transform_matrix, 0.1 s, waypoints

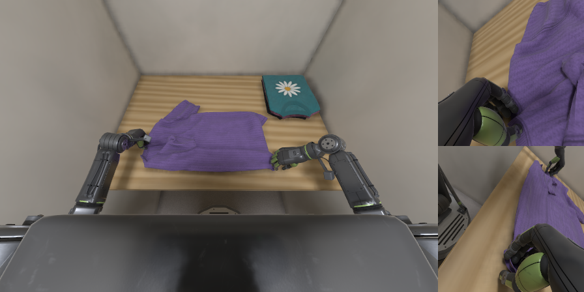R 334 -278 24, 0 0 -100, 9 100 0, 18, tips 15 30 124, 21 62 125, 4 63 125, -13 63 121, -28 65 109. L 458 366 19, 1 0 -100, -99 -17 -1, 18, tips 15 -30 124, 22 -62 125, 4 -63 125, -13 -63 122, -28 -64 109. Base. Head 0 60. Camera 88 0 647, 50 0 -87, 0 -100 0
right matrix: -0.996 0.092 0.001 0.334 0.092 0.996 -0.004 -0.278 -0.002 -0.004 -1.000 0.024; gripper: 0.018; thumb: 0.015 0.030 0.124; index: 0.021 0.062 0.125; middle: 0.004 0.063 0.125; ring: -0.013 0.063 0.121; little: -0.028 0.065 0.109
left matrix: 0.167 -0.986 0.007 0.458 -0.986 -0.167 0.001 0.366 0.000 -0.007 -1.000 0.019; gripper: 0.018; thumb: 0.015 -0.030 0.124; index: 0.022 -0.062 0.125; middle: 0.004 -0.063 0.125; ring: -0.013 -0.063 0.122; little: -0.028 -0.064 0.109
base: 0.000 0.000 0.000
head: -0.001 1.046

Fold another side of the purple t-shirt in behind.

right gripper: 0.031; thumb: 0.015 0.024 0.125; index: 0.021 0.070 0.125; middle: 0.004 0.070 0.125; ring: -0.013 0.071 0.121; little: -0.028 0.072 0.109
left matrix: 0.167 -0.986 0.007 0.459 -0.986 -0.167 0.001 0.366 0.000 -0.007 -1.000 0.020; gripper: 0.031; thumb: 0.015 -0.025 0.124; index: 0.021 -0.069 0.125; middle: 0.004 -0.070 0.125; ring: -0.013 -0.070 0.122; little: -0.028 -0.071 0.109
head: -0.003 1.045
